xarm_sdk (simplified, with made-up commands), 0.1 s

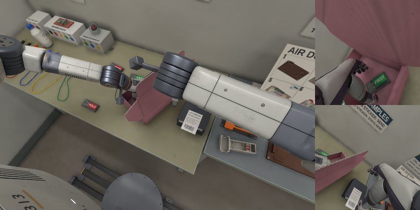R 506 -125 304, 0 0 -100, 100 0 0, 96, tips 15 -12 123, 21 106 124, 4 106 125, -13 107 122, -28 104 102. L 533 66 62, 1 0 -100, -63 78 0, 80, tips 15 1 125, 21 -94 126, 4 -94 125, -13 -95 122, -28 -95 107. Base. Camera 229 -204 734, 39 26 -88, 43 -90 -7
right.set_servo_cartesian([505.6, -125.1, 304.3, 180.0, 0.0, 90.0])
right.set_gripper_position(850)
right.move_thumb(14.9, -12.0, 123.1)
right.move_index(21.1, 105.6, 124.2)
right.move_middle(3.9, 106.3, 125.3)
right.move_ring(-12.5, 106.7, 121.6)
right.move_little(-28.1, 104.4, 102.2)
left.set_servo_cartesian([532.9, 65.8, 62.3, -179.7, 0.2, -141.1])
left.set_gripper_position(707)
left.move_thumb(15.1, 0.6, 124.6)
left.move_index(20.9, -94.4, 125.5)
left.move_middle(3.8, -94.0, 125.3)
left.move_ring(-12.6, -94.8, 121.6)
left.move_little(-27.7, -95.3, 106.7)
base.move(0.0, 0.0, 0.0)

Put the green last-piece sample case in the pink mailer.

right.set_servo_cartesian([505.4, -125.3, 304.2, 179.9, 0.0, 90.0])
left.set_servo_cartesian([543.6, 76.3, 99.5, -180.0, -0.2, -136.7])
left.set_gripper_position(708)
left.move_thumb(15.2, 1.1, 124.4)
left.move_index(20.9, -94.6, 125.5)
left.move_middle(3.8, -94.2, 125.3)
left.move_ring(-12.5, -94.1, 121.4)
left.move_little(-27.4, -94.6, 107.1)
base.move(0.0, -0.2, 0.0)
